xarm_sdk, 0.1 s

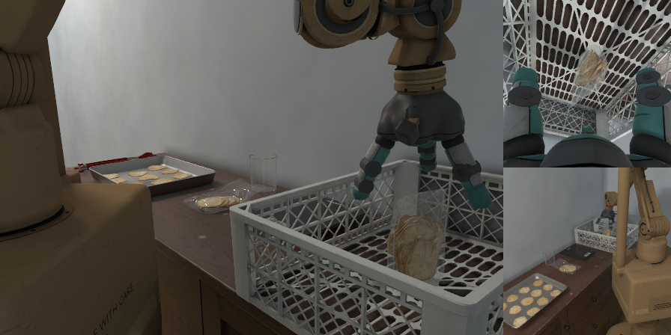R 569 105 159, 10 9 -99, -61 80 1, 133, tips 0 -81 120, 69 40 120, -69 40 120. Camera 407 -448 308, -12 97 -23, 99 11 -3
arm.set_servo_cartesian([568.7, 104.9, 159.5, 179.3, 7.9, -142.8])
arm.set_gripper_position(850)
arm.move_thumb(0.0, -80.6, 119.7)
arm.move_index(69.2, 40.0, 119.5)
arm.move_middle(-69.2, 40.0, 119.7)

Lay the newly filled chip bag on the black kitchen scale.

arm.set_servo_cartesian([565.7, 107.6, 194.1, 179.3, 7.4, -145.3])
arm.move_thumb(0.0, -80.7, 119.8)
arm.move_index(68.8, 40.1, 119.7)
arm.move_middle(-69.7, 39.9, 119.6)
